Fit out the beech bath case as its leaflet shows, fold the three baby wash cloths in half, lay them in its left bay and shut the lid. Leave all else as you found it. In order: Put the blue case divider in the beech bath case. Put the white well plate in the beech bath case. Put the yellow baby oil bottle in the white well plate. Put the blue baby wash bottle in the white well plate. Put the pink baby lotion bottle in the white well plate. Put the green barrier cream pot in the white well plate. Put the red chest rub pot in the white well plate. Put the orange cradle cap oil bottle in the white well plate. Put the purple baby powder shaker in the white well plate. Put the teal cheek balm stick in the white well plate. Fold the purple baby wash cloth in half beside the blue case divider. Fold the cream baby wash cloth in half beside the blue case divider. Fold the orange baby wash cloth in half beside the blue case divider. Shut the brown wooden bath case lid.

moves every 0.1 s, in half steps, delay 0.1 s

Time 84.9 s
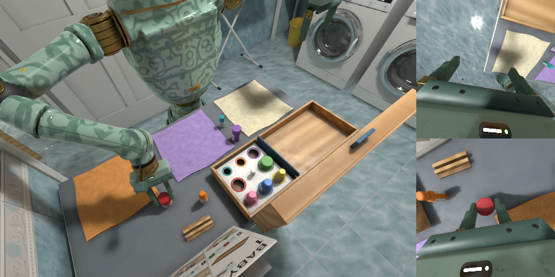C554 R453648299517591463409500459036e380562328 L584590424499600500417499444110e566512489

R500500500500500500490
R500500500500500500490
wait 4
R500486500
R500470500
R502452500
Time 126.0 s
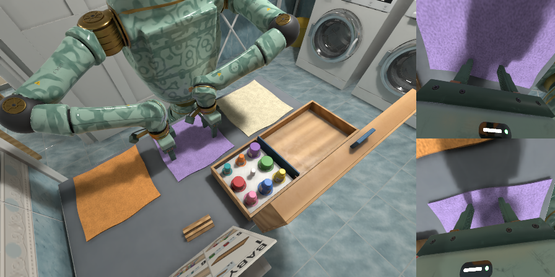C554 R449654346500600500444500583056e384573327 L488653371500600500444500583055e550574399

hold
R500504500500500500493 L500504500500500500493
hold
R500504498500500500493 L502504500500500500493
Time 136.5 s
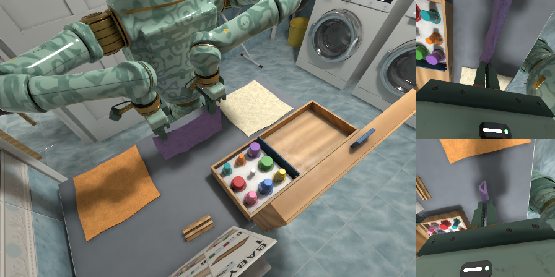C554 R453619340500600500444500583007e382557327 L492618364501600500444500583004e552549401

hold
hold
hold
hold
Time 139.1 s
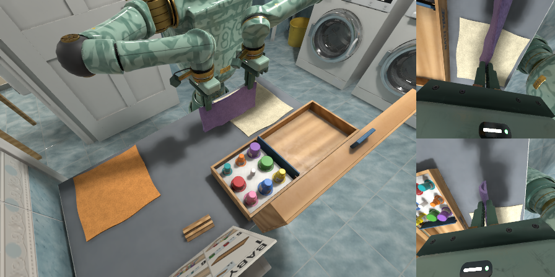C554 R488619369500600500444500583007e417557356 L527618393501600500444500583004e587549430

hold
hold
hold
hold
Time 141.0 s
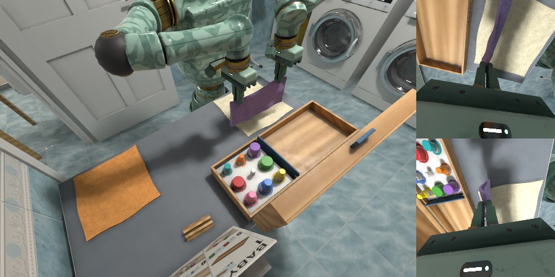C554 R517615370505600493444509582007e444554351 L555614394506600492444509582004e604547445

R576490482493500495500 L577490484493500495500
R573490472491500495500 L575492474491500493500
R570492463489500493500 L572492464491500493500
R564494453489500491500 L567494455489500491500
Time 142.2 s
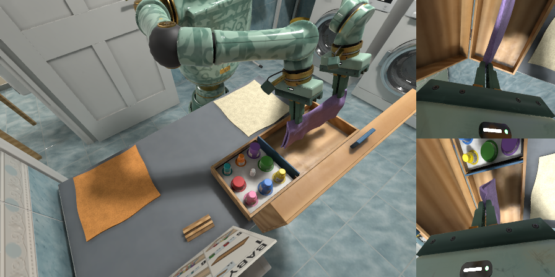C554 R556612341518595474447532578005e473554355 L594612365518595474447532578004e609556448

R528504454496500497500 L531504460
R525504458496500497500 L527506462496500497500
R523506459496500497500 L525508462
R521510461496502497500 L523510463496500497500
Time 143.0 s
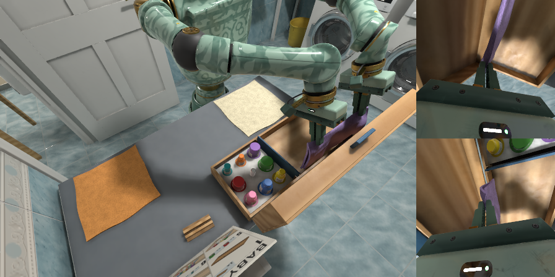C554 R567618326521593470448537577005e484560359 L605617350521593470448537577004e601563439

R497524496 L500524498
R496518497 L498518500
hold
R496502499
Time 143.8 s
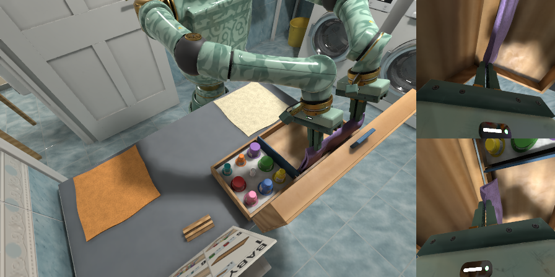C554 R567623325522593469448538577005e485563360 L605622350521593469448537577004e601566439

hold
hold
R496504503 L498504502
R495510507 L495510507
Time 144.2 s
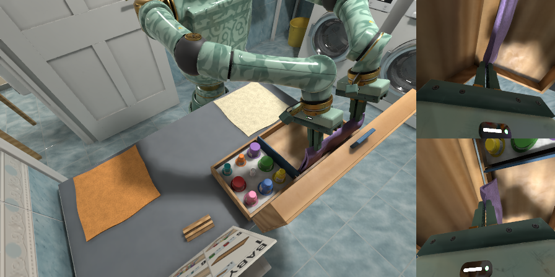C554 R567623325522593469448538577005e485563360 L605622350521593469448537577004e601566439

R493516511 L491516511
R492520515 L488520514
R488522518 L486520516
R486520518 L486520518
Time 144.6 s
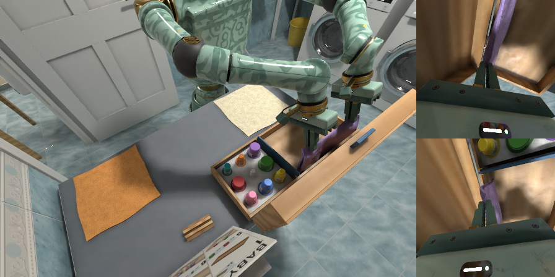C554 R565627328521593469448538577005e483565358 L603627352522593469448537577004e602568441

R486518518 L486520518
R488520520 L486520520
R488520518 L488518520
R486520518 L486518520
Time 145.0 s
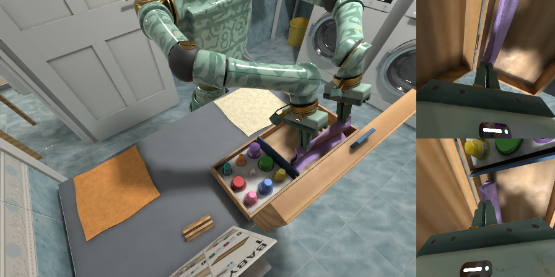C554 R563631332521593469448538577005e480566357 L601630356522593469448537577004e604569443

R486518520 L486520518
R486518520 L486520518
R486520518 L486520520
R486520518 L486520520
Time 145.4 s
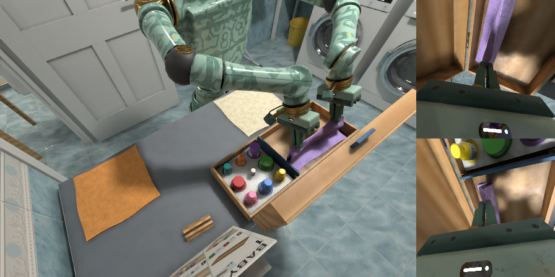C554 R560636336521593469448538577005e477569356 L598635360522593470448537577004e606571445

R488520520 L488520518e507502509
R488520520 L488520518
R488520518 L488518518
R488518518 L486518518
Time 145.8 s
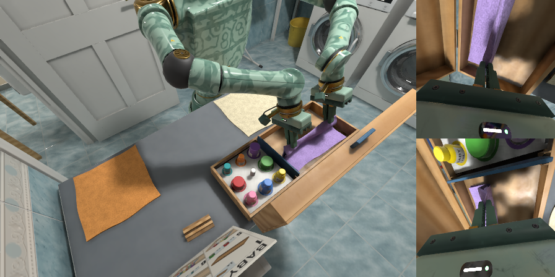C554 R558640339521593469448538577005e476570356 L596639363522593470448537577004e608572447

R486520520 L486520520
R486522518 L486522520
R488522518 L486520518498502500500
R488520518 L488520518
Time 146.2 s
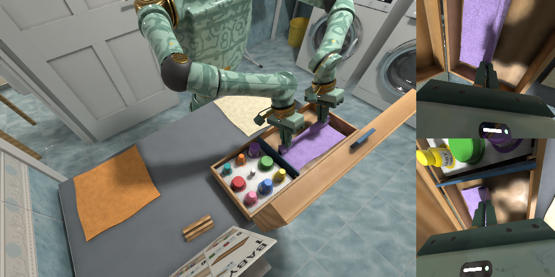C554 R555645343521593469448537577005e474573355 L593644368521593469448538577004e609575449

R488518518 L488520518500500500500
R488520518 L488520518
R490518513 L490516513
R491512511 L493512511
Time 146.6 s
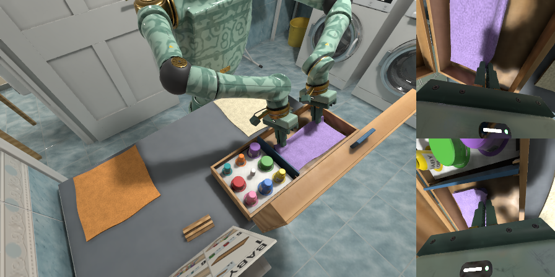C554 R553649347521593469448538577005e473575355 L590648371521593469448537577004e610577450

hold
R498500502
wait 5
L498498502
hold
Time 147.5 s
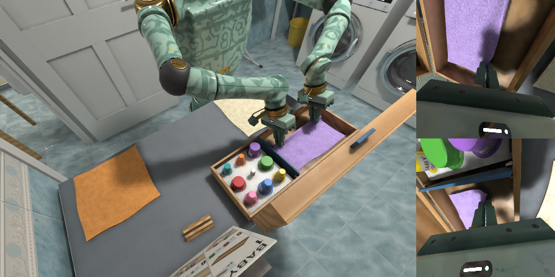C554 R552650347521593469448538577005e472575355 L590649372521593469448537577004e610577450

L500498502
hold
hold
R500500500500500500520 L500500502500500500520
hold
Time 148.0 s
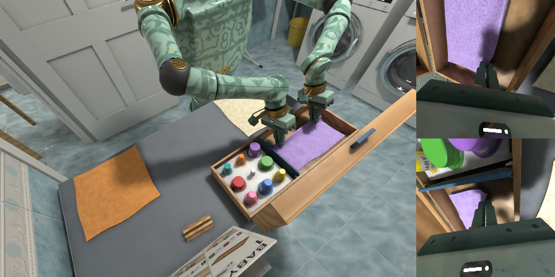C554 R552650347521593469448538577005e472575355 L590649372521593469448537577004e610577451

hold
R498498502 L498498500
hold
hold
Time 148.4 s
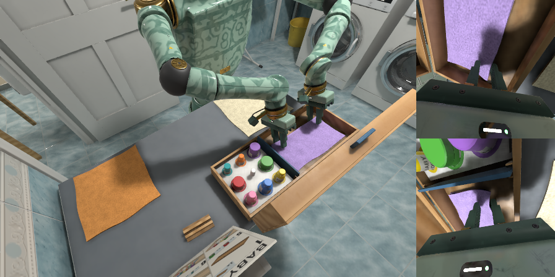C554 R552650347521593469448537577025e472575355 L590649372521593469448537577024e610577451

hold
R498490502 L498488502
R497478506 L495478507
R493464509 L493464509
R492456513500500500503 L491456511500500500503
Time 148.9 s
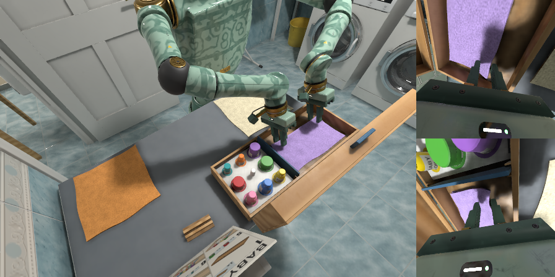C554 R552647348522593469448538577025e472574354 L589646373521593469448537577024e610576451

R488452516 L490452513
R486454520500500502507 L486454518500500500508
R474458532504500503500 L474458532504500503500
R460464546511500507509 L460464546511500509509
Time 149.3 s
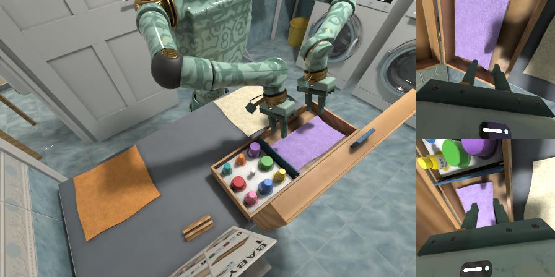C554 R549638352521593469448537577035e470568353 L587637376521593469448537577035e612570453

R445472560515500510500 L447472559515500510500e505464505
R438482567516500512508 L438480567516500512507
R437492573516500512500 L435490571518500512500
R437498573518500512503 L435498573518500512504
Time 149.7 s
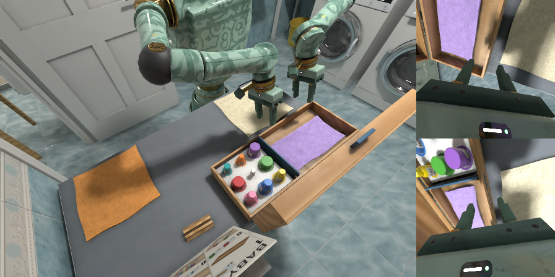C554 R538633364515597479446526580052e464563352 L576631389514597478446526580051e614564455

R435506573518500514500 L435506573518500512500
R435514573518500514504 L435512573518500512504
R437518573518500514500e479524497 L435518573520500514500
R439520571518500512500 L439520571518500512500
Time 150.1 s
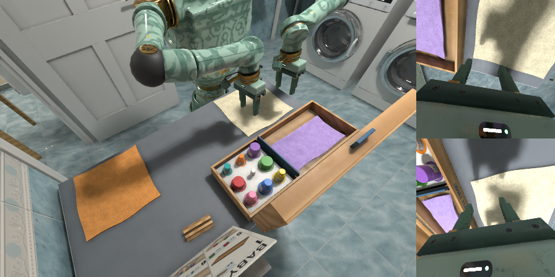C554 R523634381506600492444510582058e458565351 L562633406506600492444510583059e613562454

R449518557515500510500 L449518559515500510500
R463514541511500507500 L463514543511500507500
R481506523 L479506523507500505500
R493502511502500502503
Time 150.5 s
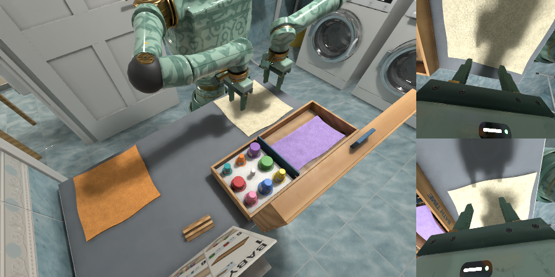C554 R516637390501600500444501583058e456568351 L554636415501600500444501583059e613563453

R498500502
hold
hold
R500510502 L498510502
R499522504 L498524502
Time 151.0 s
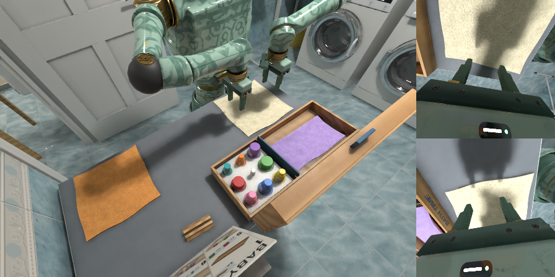C554 R515637390501600500444500583061e456569351 L554636415500600500444500583059e612563453

R497536504 L496538503
R497546504 L496546503
R497550506 L497550504
R497550506 L497550504
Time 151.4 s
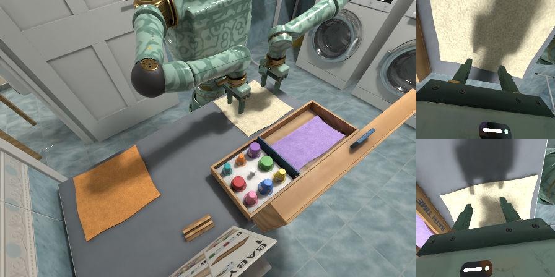C554 R515646391500600500444500583061e457575351 L553645415500600500444500583059e612570452

R497540504 L496540503
R496528503500500500500 L496530503
R496514503 L498514502
hold
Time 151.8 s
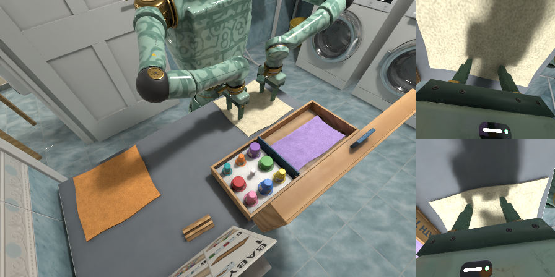C554 R514653392500600500444500583061e457579352 L552653416500600500444500583059e611575452

hold
hold
R500500500 L500500500
R500502500 L500504500
R500504500
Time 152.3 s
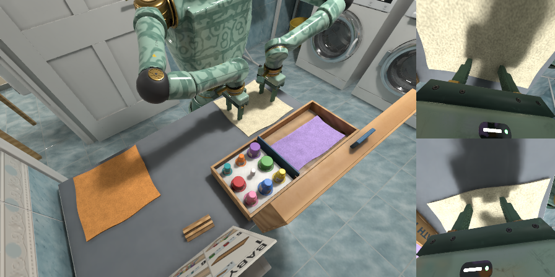C554 R514654392500600500444500583062e457579352 L553653416500600500444500583059e611575452

R500506502 L500504502
R500506502500500500497 L500506502
R500506500500500500496
R500504500 L500504500
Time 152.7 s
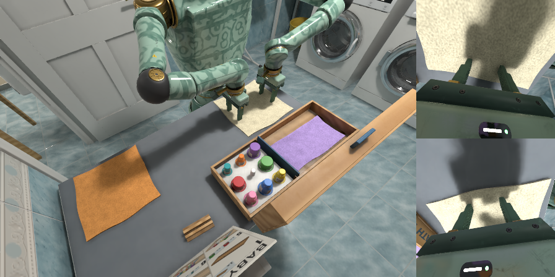C554 R514654392500600500444500583059e457579352 L553653416500600500444500583059e611576452

hold
R500504500500502500496 L500504500500500500496
hold
R500504500500500500500
hold
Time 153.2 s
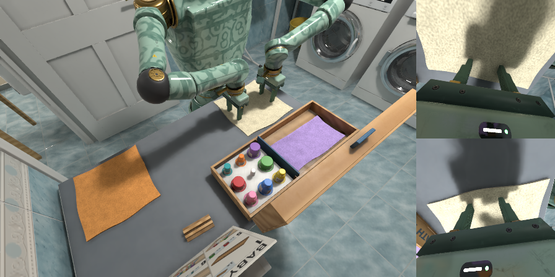C554 R514654392500600500444500583056e457579352 L553653416500600500444500583056e611576452

R500506500500500500493 L500504502500500500492
R500504500
hold
L500504500
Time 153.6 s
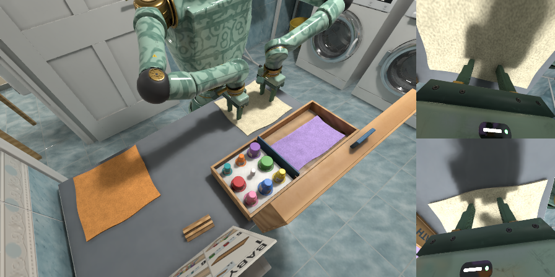C554 R514654392500600500444500583050e457579352 L552653416500600500444500583049e611576452

R500504500500500500492 L500504500500500498493
hold
hold
hold
R500506500500500500493 L500506500500500500493
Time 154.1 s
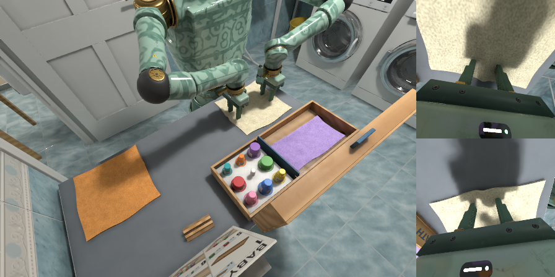C554 R514654392500600501444499583043e457579352 L552653416501600500444500583043e611575452

hold
R500504500 L500504500
hold
R500504500500500500493 L500504500500500500493
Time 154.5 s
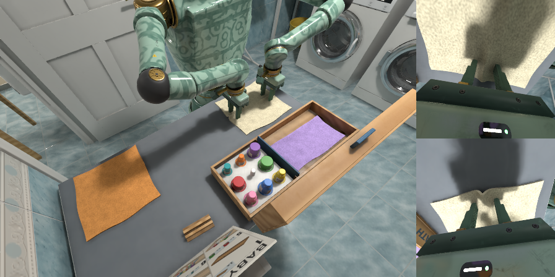C554 R514654392500600501444499583038e457579352 L552653416500600500444500583037e611575452

hold
hold
hold
R500506500500500500493 L500504500500500500493
hold
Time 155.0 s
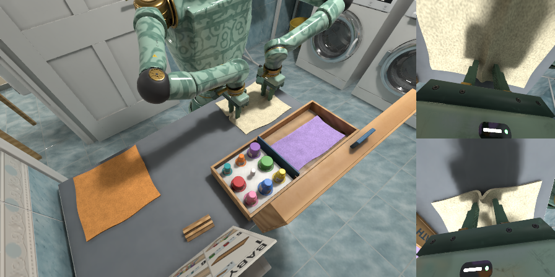C554 R514654392500600500444500583026e457579352 L552653416500600500444500583025e611575452

R500504500
hold
R500504500500500500492 L502506500500500500493
hold
L502504500
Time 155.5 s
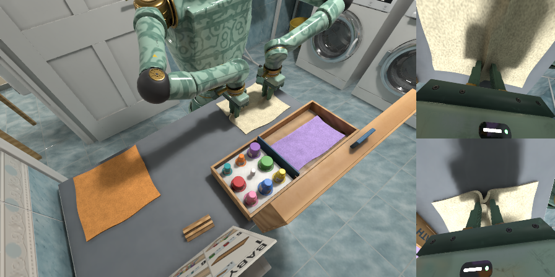C554 R514654392500600500444500583020e457579352 L552653416500600500444500583020e611576452

R500506500
R500506500500500500493 L500504500500500500492
R500504500
hold
L500506502
R500504498500500500492 L500506502500500500495
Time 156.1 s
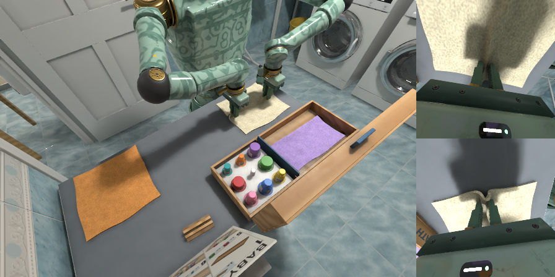C554 R514654392500600501444499583015e457579352 L552653416500600500444500583013e611575452

L500504502
hold
hold
R500506498 L500506502500500500495
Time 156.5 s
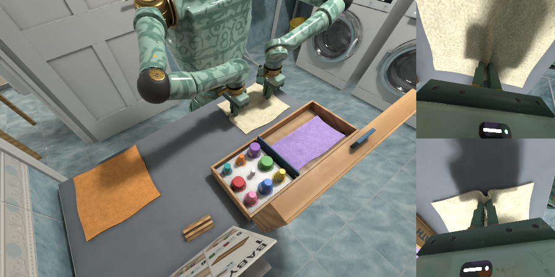C554 R514654392500600501444499583008e457579352 L552653416500600500444500583009e611576452

L500506502500500500495
R500504498
L500504502
hold
L500506502
hold
hold
L500504502
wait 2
L500506502
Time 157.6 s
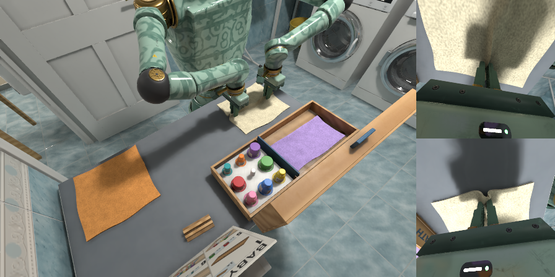C554 R514654392500600501444499583008e457579352 L553653416500600500444500583005e611576452

hold
hold
hold
R500506498 L500504502
hold
hold
R500504498 L500506502
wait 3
L500504502
hold
hold
L500506502
R500506498
hold
hold
R500504498
L500504502
hold
hold
L500506502
hold
hold
R502506498
L500504502
hold
R500504498 L500506502
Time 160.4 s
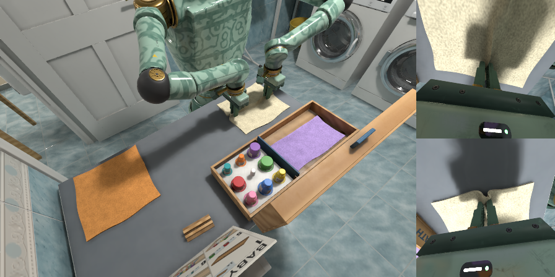C554 R514654392499600501444499583008e457579352 L553653416500600500444500583005e611576452

R500504498498500498500
hold
hold
hold
L500504502
hold
L500506502
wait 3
R500506498 L500504502
hold
L500506502
R500504498
hold
hold
R502500498 L500500502
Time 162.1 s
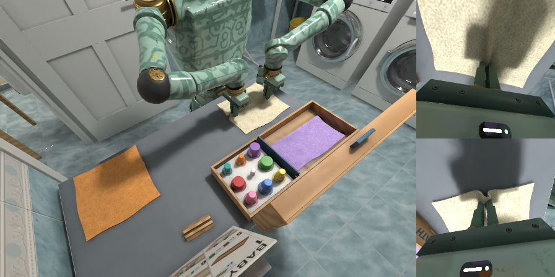C554 R514654392500600500444500583008e457579352 L553653416500600500444500583005e611576452

R502492498 L500494502
R502484498 L498486502
R500476498 L498478502
R498474500 L498474502
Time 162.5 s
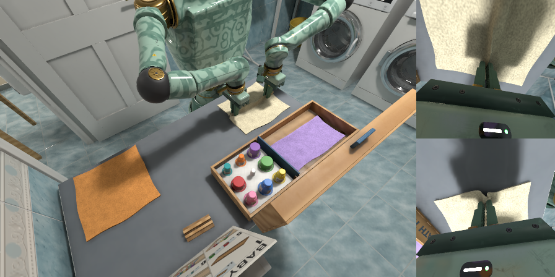C554 R515651392500600500444500583006e457577352 L552651416500600500444500583005e611574452

R498474500 L500474502
R500474498 L500474500
R502472498 L502472498
R504466497 L502466498502500500500
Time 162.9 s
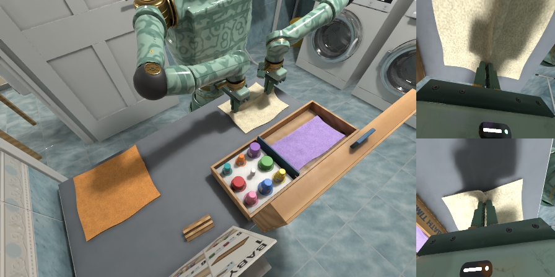C554 R515647391500600500444500583006e456575351 L552646416500600500444500583005e612570452

R505458493 L503458494
R505452491 L505452491
R507450491 L507450491
R507450491 L507448491
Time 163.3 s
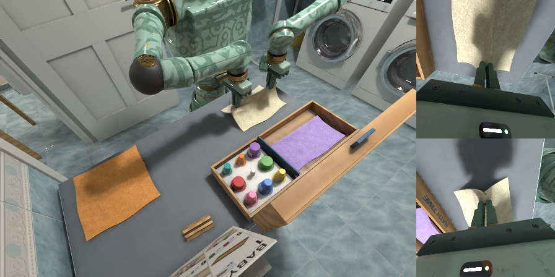C554 R516638390500600500444500583006e456570351 L553637414500600500444500583005e612564452

R507448491 L507448489
R507448489 L507450489
R507448489 L507450489
R507450491 L507448489
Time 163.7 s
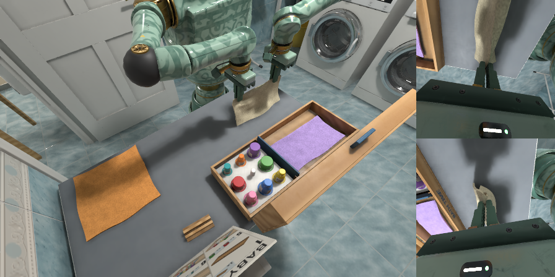C554 R517627388500600500444500583006e456563350 L555627412500600501444500583005e612556453

R507450491 L507450489
R505460491 L505460491
R503470494 L503470494
R502484498 L502484498
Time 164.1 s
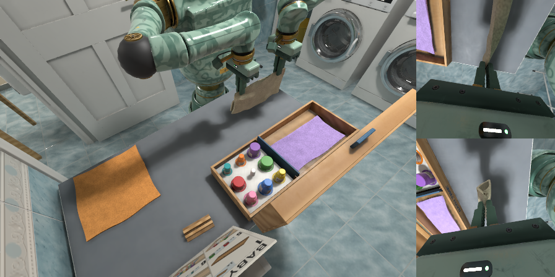C554 R519618386500600500444500583006e455557351 L556617410500600501444500583005e612550454

hold
hold
hold
hold
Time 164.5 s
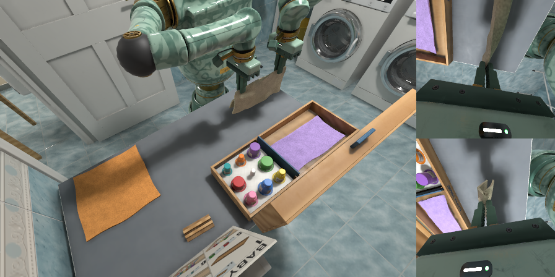C554 R519617385500600500444500583006e455556351 L556616410500600501444500583005e612548454

hold
hold
hold
hold
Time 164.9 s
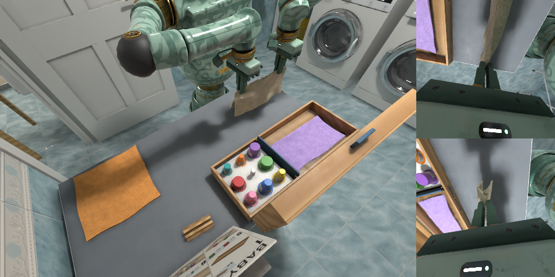C554 R519617385500600500444500583006e455556351 L556616410500600501444500583005e612548454

hold
hold
hold
hold
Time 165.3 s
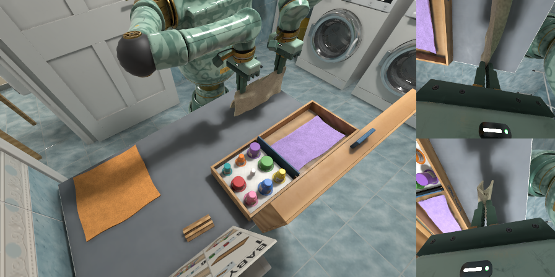C554 R519617385500600500444500583006e455556351 L556616410500600501444500583005e612548454

hold
hold
hold
hold
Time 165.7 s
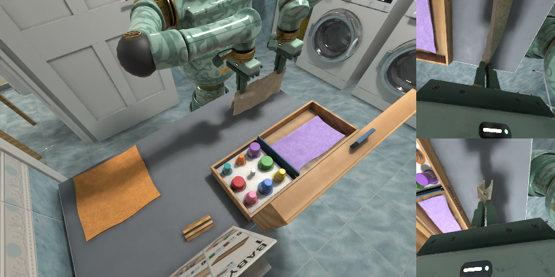C554 R519617385500600500444500583006e455556351 L556616410500600501444500583005e612548454

hold
hold
hold
hold
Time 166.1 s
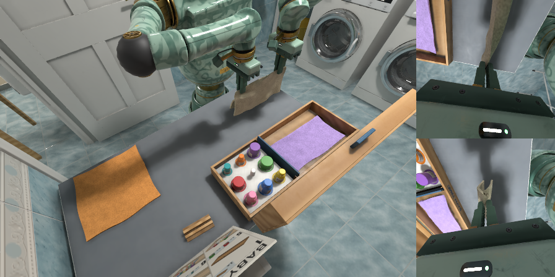C554 R519617385500600500444500583006e455556351 L556616410500600501444500583005e612548454

hold
hold
hold
hold
